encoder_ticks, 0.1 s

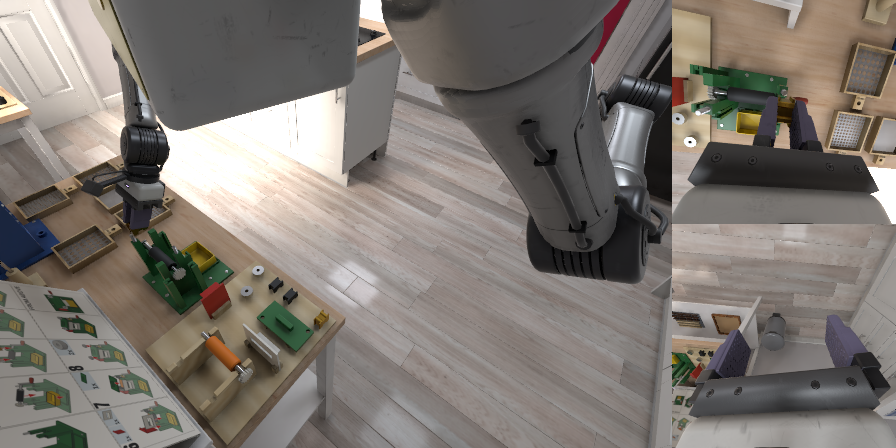R joints 34 20 -29 77 -145 96 -10, 575 -235 314, 3 7 -100, 52 -85 -4, 94. L joints -10 61 -101 114 10 -44 -76, -173 286 179, -45 -13 -88, -29 96 0, 19. Torso joints 691. Base. Camera -111 -393 721, 41 56 -72, 82 -57 3
2433,2280,1719,2921,399,3144,1940,94,1938,2741,900,3340,2164,1546,1182,19,691,0,0,2048

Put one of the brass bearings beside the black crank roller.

2433,2280,1719,2921,399,3144,1940,94,1946,2720,899,3300,2180,1565,1173,0,691,0,0,2048
